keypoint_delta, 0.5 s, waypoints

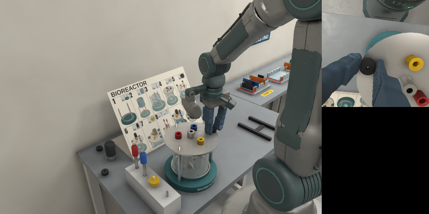R 152 513 723, 0 100 -1, -87 0 -49, 26. Base. Camera 698, -2 49 87, 100 4 0

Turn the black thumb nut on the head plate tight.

R502500514474500466523501536 B500500500
